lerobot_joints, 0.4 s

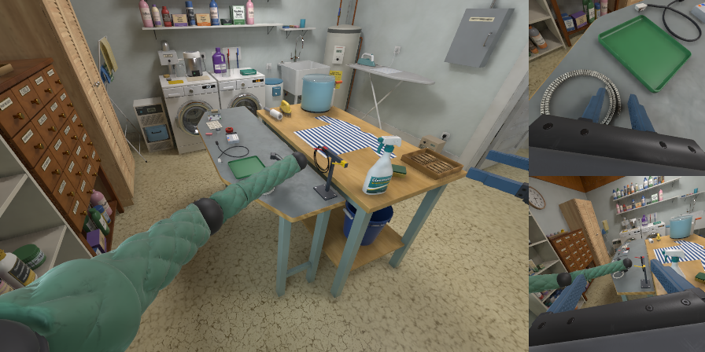R joints 17 35 12 131 -92 63 -17, 656 -288 1251, 58 81 -7, 81 -59 -3, 110. L joints 57 14 -54 50 3 -99 -78, 1029 297 825, 14 72 -67, 98 -19 0, 40. Torso joints 734. Camera 148 24 1509, 77 25 -59, 31 -95 0
{"right_j1.pos": 17.3, "right_j2.pos": 34.9, "right_j3.pos": 11.8, "right_j4.pos": 131.1, "right_j5.pos": -92.4, "right_j6.pos": 63.3, "right_j7.pos": -16.9, "right_grip.pos": 100, "left_j1.pos": 57.5, "left_j2.pos": 13.9, "left_j3.pos": -53.6, "left_j4.pos": 49.7, "left_j5.pos": 2.7, "left_j6.pos": -99.2, "left_j7.pos": -77.8, "left_grip.pos": 36, "t1.pos": 734.3}

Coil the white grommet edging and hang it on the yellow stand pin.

{"right_j1.pos": 17.3, "right_j2.pos": 34.9, "right_j3.pos": 11.8, "right_j4.pos": 131.0, "right_j5.pos": -92.4, "right_j6.pos": 63.3, "right_j7.pos": -16.9, "right_grip.pos": 100, "left_j1.pos": 57.5, "left_j2.pos": 13.5, "left_j3.pos": -53.9, "left_j4.pos": 48.5, "left_j5.pos": 2.3, "left_j6.pos": -98.7, "left_j7.pos": -77.7, "left_grip.pos": 36, "t1.pos": 734.3}
